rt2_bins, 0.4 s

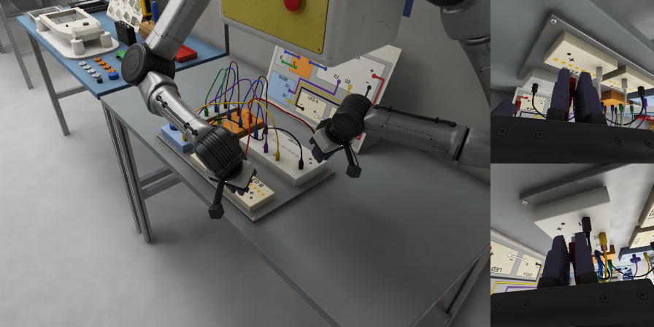R 109 2 119, 6 46 -89, -99 13 0, 11. L -128 42 117, 42 18 -89, -40 92 0, 11. Base. Camera -532 -501 714, 48 62 -62, 78 -62 -1

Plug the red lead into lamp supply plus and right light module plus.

0 145 150 107 128 128 133 255 150 133 104 128 128 148 255 128 128 128
